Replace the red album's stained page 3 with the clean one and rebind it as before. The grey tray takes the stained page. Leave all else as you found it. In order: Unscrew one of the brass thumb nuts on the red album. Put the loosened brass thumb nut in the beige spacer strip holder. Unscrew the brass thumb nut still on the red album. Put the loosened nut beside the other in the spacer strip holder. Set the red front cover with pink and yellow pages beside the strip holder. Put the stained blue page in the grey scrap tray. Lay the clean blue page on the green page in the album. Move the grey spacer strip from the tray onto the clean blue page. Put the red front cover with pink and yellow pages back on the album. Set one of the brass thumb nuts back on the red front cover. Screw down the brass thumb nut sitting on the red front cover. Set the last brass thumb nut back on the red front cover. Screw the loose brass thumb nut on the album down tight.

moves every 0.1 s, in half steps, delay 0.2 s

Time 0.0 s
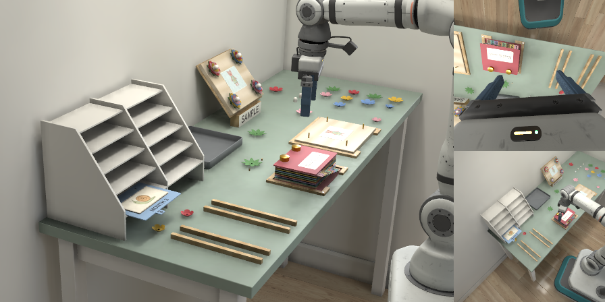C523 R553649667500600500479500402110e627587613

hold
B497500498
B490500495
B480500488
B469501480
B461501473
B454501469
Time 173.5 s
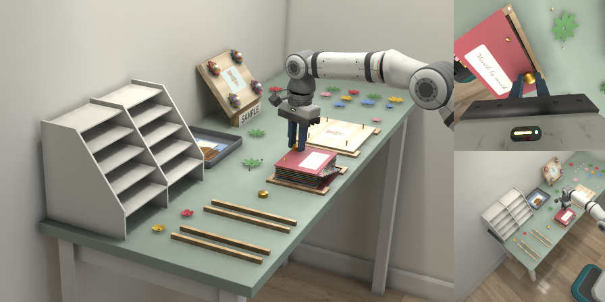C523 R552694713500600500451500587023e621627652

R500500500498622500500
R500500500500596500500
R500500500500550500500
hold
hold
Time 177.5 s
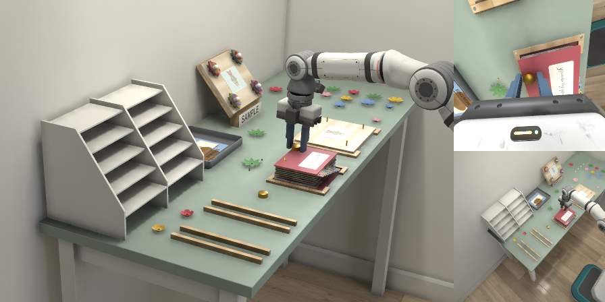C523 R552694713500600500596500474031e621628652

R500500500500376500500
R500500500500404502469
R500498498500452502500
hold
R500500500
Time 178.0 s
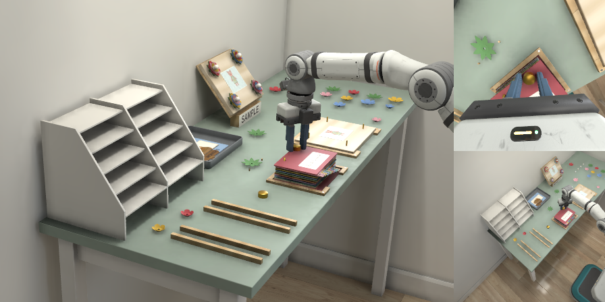C523 R552694713500600500583500556031e621628652

hold
hold
R500500500500526500500
R500500500500574500500
R500500500500610500500
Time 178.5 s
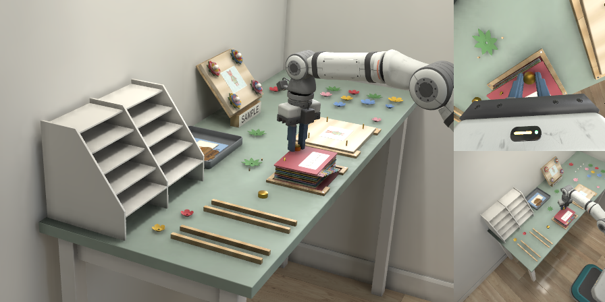C523 R552694713500600500585501552024e621628652

R500500500500620500500
R500500500500622500500
R500500500498624500500
R500500500498624500500
R500500500498622500500
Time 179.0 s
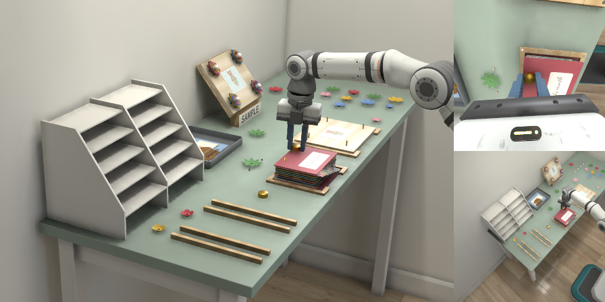C523 R552694713500600500587501451024e621627652

R500500500500622500500
R500500500500624500500
R500500500498624500500
R500500500498622500500
R500500500498622500500
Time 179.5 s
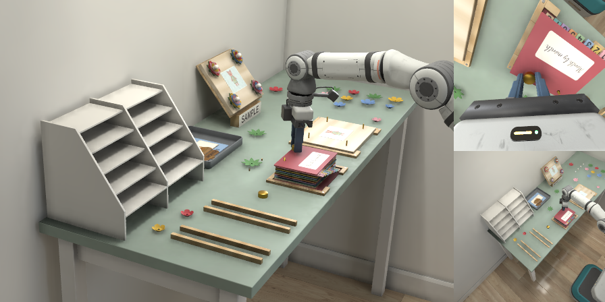C523 R552694713500600500483500401024e621627652

R500500500498624500500
R500500500498624500500
R500500500498624502500
R500500500500622502500
R500500500500622500500
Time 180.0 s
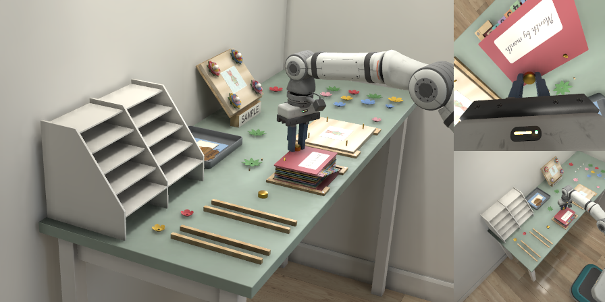C523 R552694713500600500408500462024e621628652

R500500500498624500500
R500500500500624502500
R500500500500622502500
R500500500500622500500
R500500500500624500500
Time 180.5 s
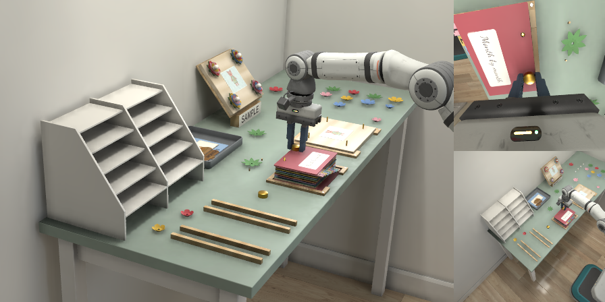C523 R552694713500600500425500566024e621628652

R500500500500624502500
R500500500500622502500
R500500500500622500500
R500500500500596500500
R500500500500550500500
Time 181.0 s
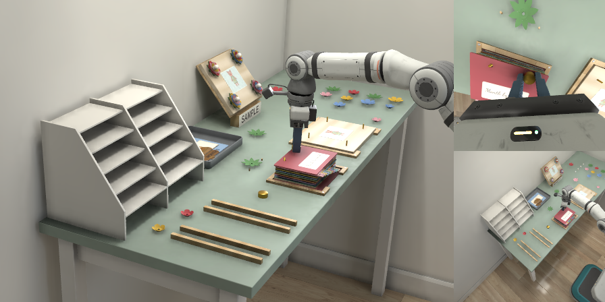C523 R552694713500600500527500596024e621628652

hold
hold
hold
R500500500500500500510
R500500500500500500507
hold
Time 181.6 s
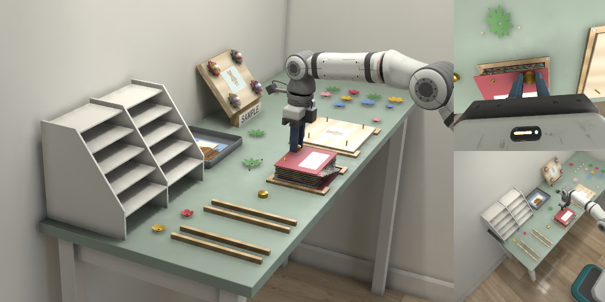C523 R552694713500600500547500588026e621628652

hold
R502498500500488500500
R502500500500446500500
R500500500500402500500
R500500500500382500500
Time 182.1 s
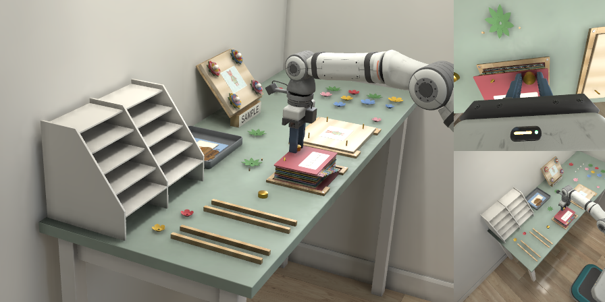C523 R552694713500600500540500591031e621627652

R500498500500378500500
R500498500500376500500
R500500500500376500500
R500500500500378500500
R500500500500378500500
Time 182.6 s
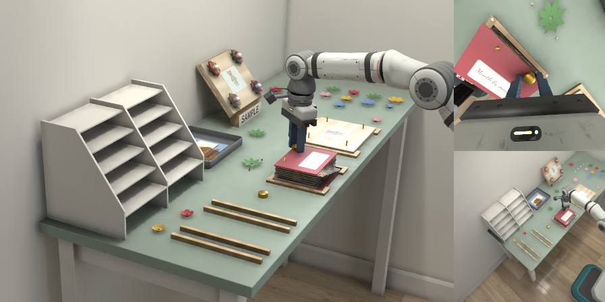C523 R552694713500600500439500579031e621628652

R500498500500378500500
R502500500500376500500
R502500500500376500500
R500500500500378500500
R500500500502378500500
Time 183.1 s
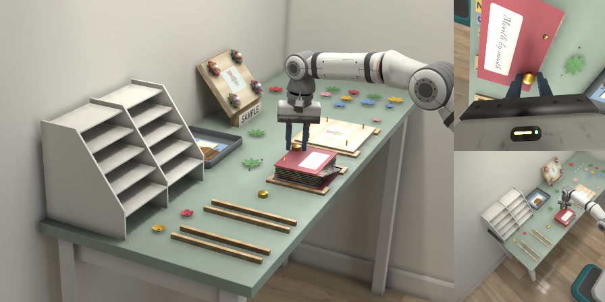C523 R552694713500600500402500479031e621628652

R500498498502378500500
R500498498500378500500
R500500500500376500500
R500500502500376500500
R502498500500388500469
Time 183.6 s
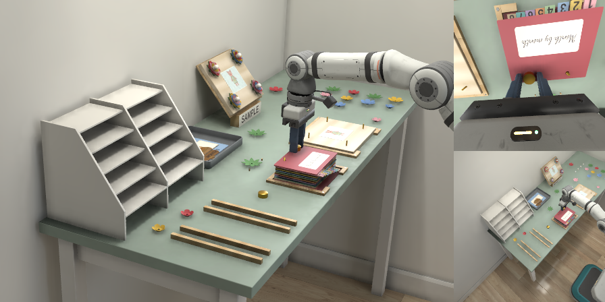C523 R552694713500600500475500403031e621628652

R500500500500432500500
hold
hold
R500500500500512500500
R500500500500554500500
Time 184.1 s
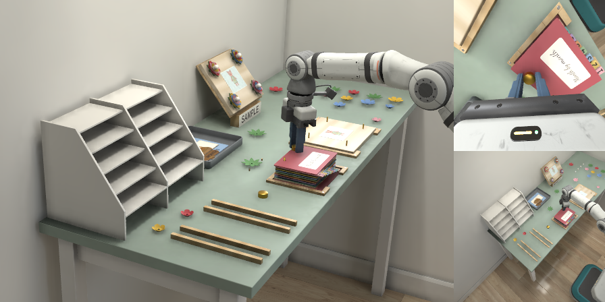C523 R552694713500600500538500408024e621628652

R500500500500598500500
R500500500500618500500
R500500500500622500500
R500500500500622500500
R500500500500624500500
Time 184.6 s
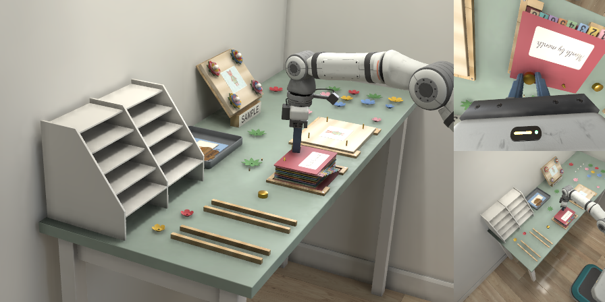C523 R552694713500600500470500405024e621628652

R500500500500624500500
R500500500500622500500
R500500500498622500500
R500500500498624500500
R500500500500624500500
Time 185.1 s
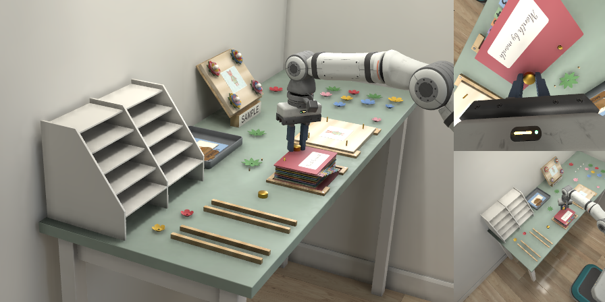C523 R552695713500600500401500485024e621628652

R500500500500622500500
R500500500500622500500
R502500500500622500500
R502500500500624500500
R500500500500624500500
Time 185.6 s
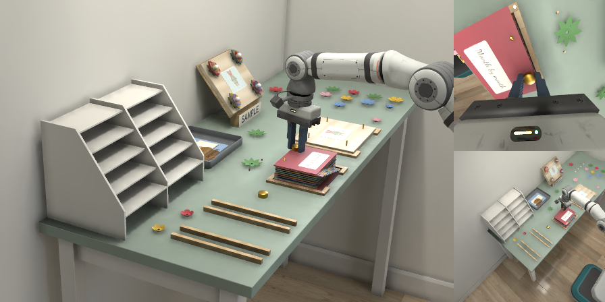C523 R552695713500600500443500582024e621628652

R500500500500624500500
R500500500500614502500
R502498500500572502500
R500498500500528500500
hold
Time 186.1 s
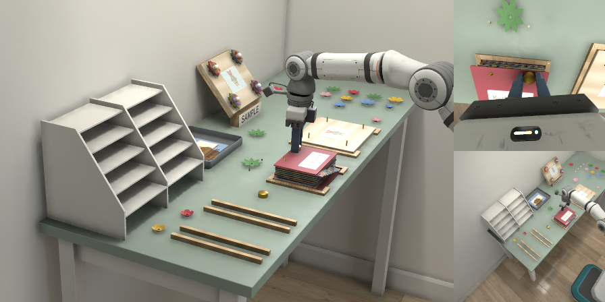C523 R552695713500600500542500591024e622627652

hold
R500498500500500500510
hold
hold
hold
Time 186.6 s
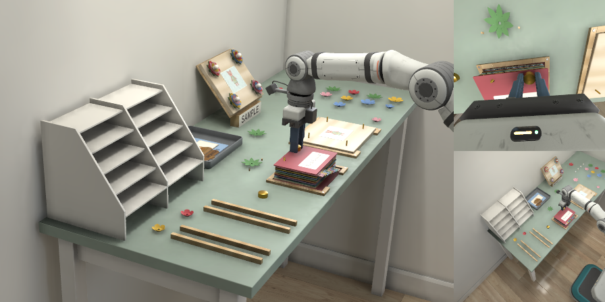C523 R552695713500600500547500588025e621628652

R500498500
R500488500
R500474498500496500500
R498464492500482500500
R494464486500462500500
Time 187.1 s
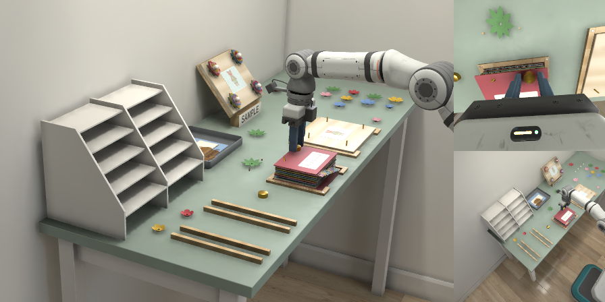C523 R552692713500600500546500589033e621627652

R490478478500440500500
R486492472500420500500
R483500464500404500500
R481500460500394500500
R481498460500390500500
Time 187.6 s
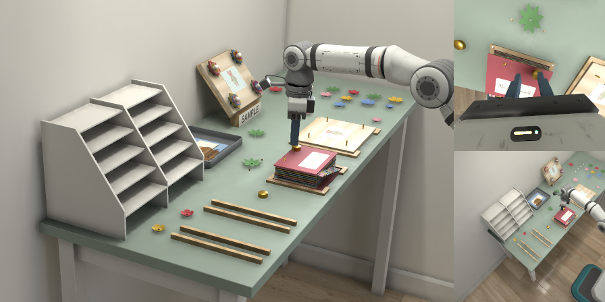C523 R549687707500600500489500599033e621625649

R479500458500388500500
R479500458500386500500
R481498458500386500500
R481498460500388500500
R481500460500388500500
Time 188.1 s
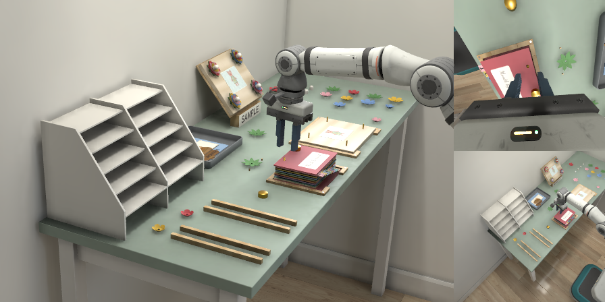C523 R543687695500600500406500533033e619622643

R479500460500386500500
R481500460500386500500
R481500460500388500500
R481500460500388500500
R479498458500386500500
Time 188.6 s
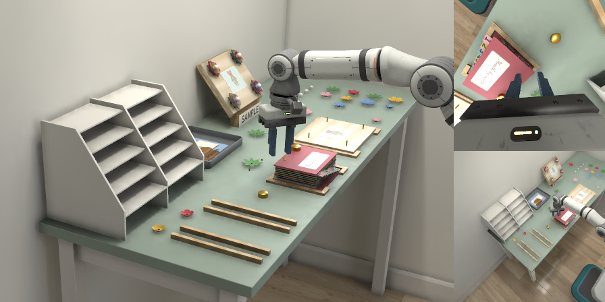C523 R539687686500600500417500444033e617621638

R481500458500386500500
R481502460500388500500
R481504462500388500500
R481510462500388500500
R483516464500390500500
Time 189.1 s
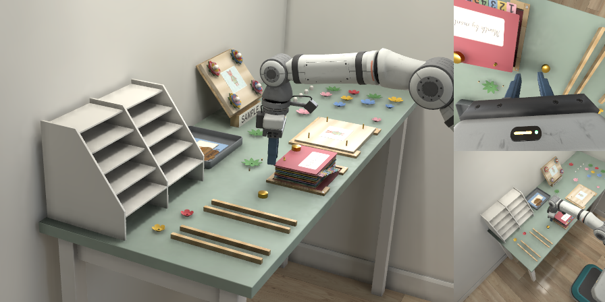C523 R533688675500600500516500401033e615621633

R486520470500400500500
R488518474500412500500
R490514478500428500500
R494510484500444502500
R496508488500464502500
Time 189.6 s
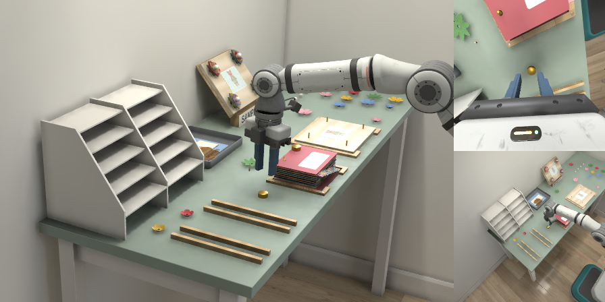C523 R529692668500600500579500439033e613622630

R498504492500478500500
hold
hold
hold
R500506500
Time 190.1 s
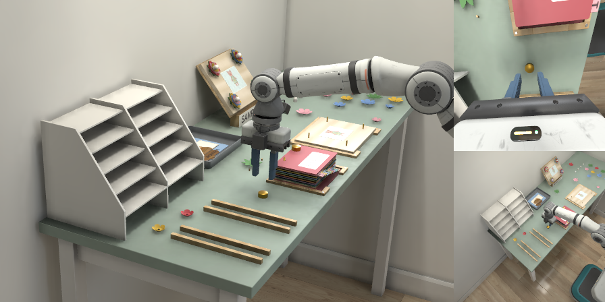C523 R529693666500600500589500455033e612622629

R500516500
R502532500
R502544500
R502546500
R500540500
R500528500
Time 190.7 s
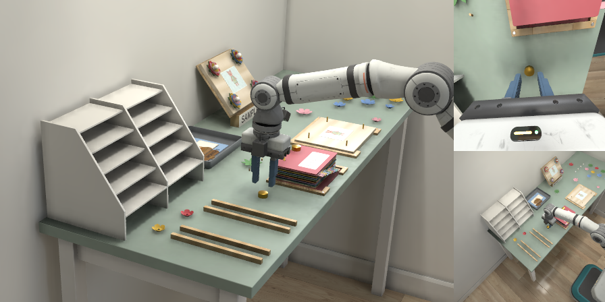C523 R529702666500600500589500455033e611623630

R500520500
hold
hold
R500500500
R500500500500500500467
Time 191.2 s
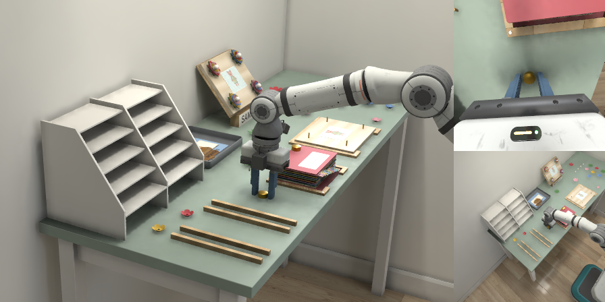C523 R529706666500600500589500455033e610624630

hold
hold
hold
hold
hold
hold
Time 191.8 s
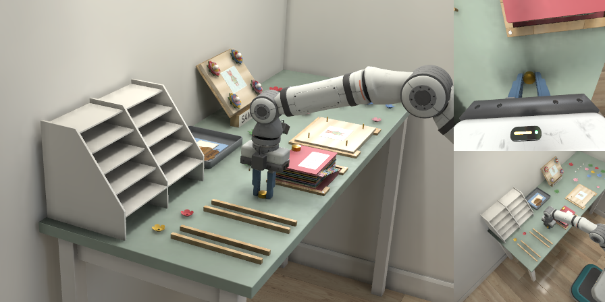C523 R529707666500600500589500455024e610624630

hold
R500490500
R500478500
R502456500
R502438502
R508428518
R519432536
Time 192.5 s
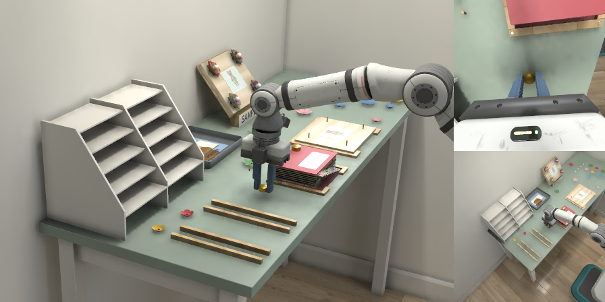C523 R529698666500600500589500455024e612622630

R529458562
R537486577
R537502579
R531502568
R523500546
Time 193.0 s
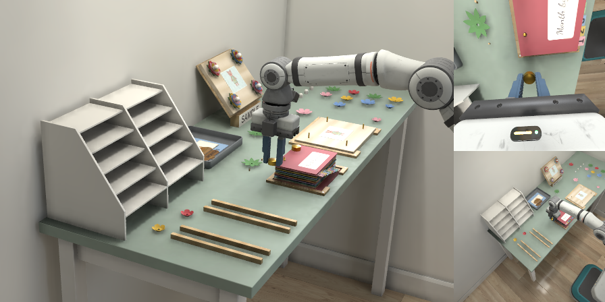C523 R537690682500600499589500455024e616621636

R514502528
R506500512
R502500504
hold
hold
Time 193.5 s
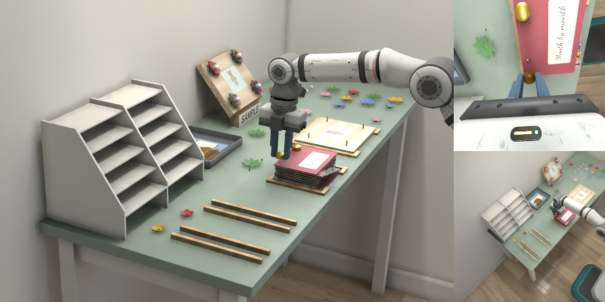C523 R540690689500600500589500455024e617622640

R504500510
R510502522500498500500
R514502528
R512502526
R510500520
R506502514
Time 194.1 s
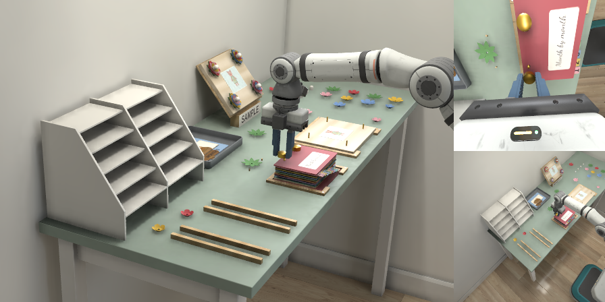C523 R542690693500600500589500455024e618623642

R504504506
R500508502
R500510500
R500510498
R500510498
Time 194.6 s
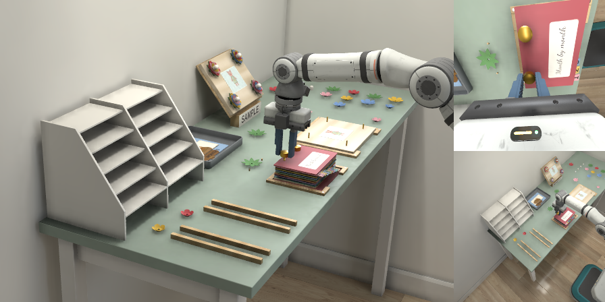C523 R543692696500600500589500455024e618623643

R500508500
R500506500
hold
hold
R500504500500546500500
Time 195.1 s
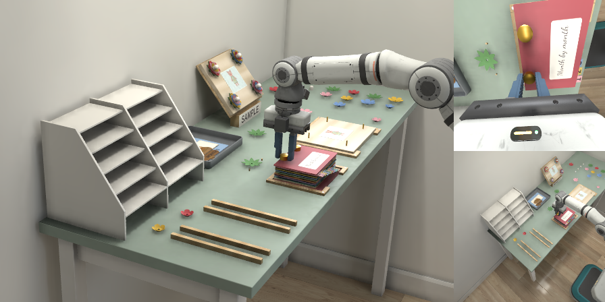C523 R543693695500600500589500455024e618623643

R500502500500592500500
R500502500500614500500
R500502500500616500500
R500502500500616500500
R500502500500616500500
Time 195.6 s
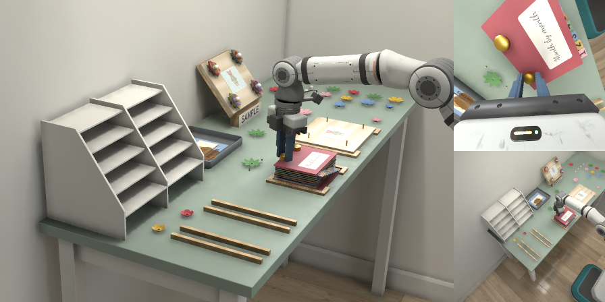C523 R543693695500600500536500407024e618623643

R500502500500616500500
R500502500500616500500
R500502500500616500500
R500502500500616500500
R500502500500616500500
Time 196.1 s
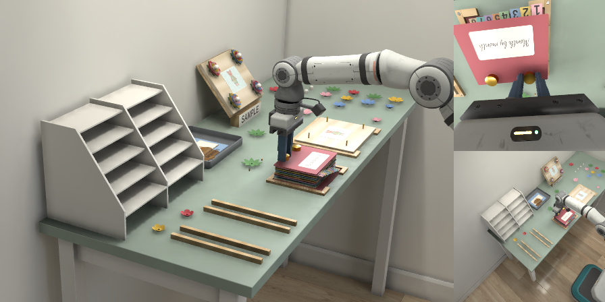C523 R543694695500600500429500429024e618623643

R500502500498616500500
R500502500498616502500
R500502500500616500500
R500502500500616500500
R500502500500616502500
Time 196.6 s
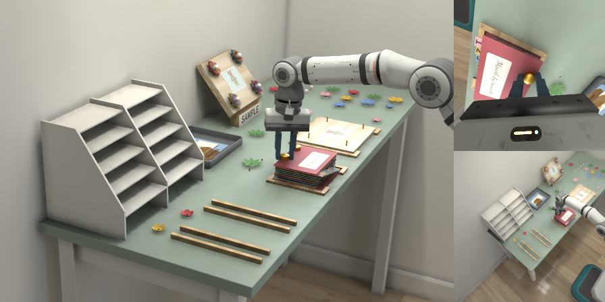C523 R543694695500600500404500527024e618623643

R500502500500616500500
R500502500500616500500
R500502500500616502500
R500502500500616500500
R500502500500616500500
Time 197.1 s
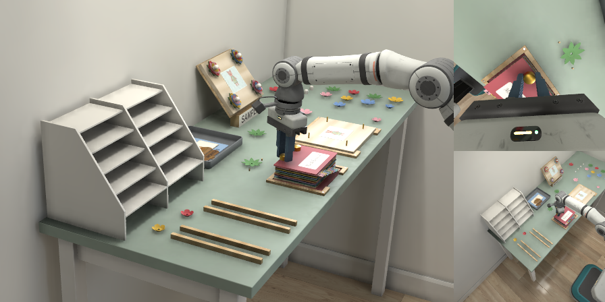C523 R543694695500600500466500594024e618623643

R500502500500608500500
R500502500500568500500
R500502500500526500500
hold
hold
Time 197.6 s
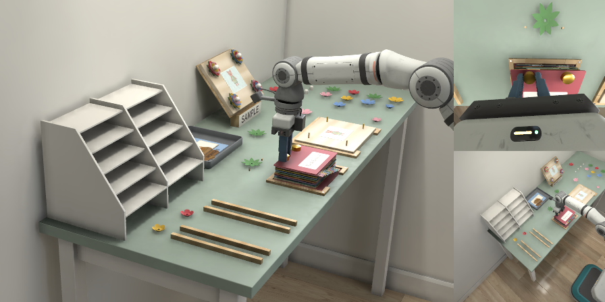C523 R543694695500600500537500593024e618623643

R500502500500500500510
R500502500500498500507
hold
hold
R500498500500492502500
R500498500500450500500
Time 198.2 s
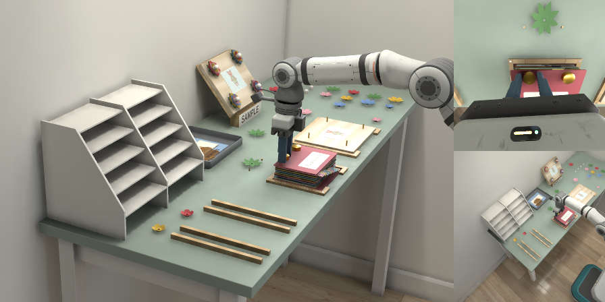C523 R543694695500600500536500593031e618623643

R502498500500406500500
R500498500500382500500
R500498500500378500500
R500498500500376500500
R500500500500376500500
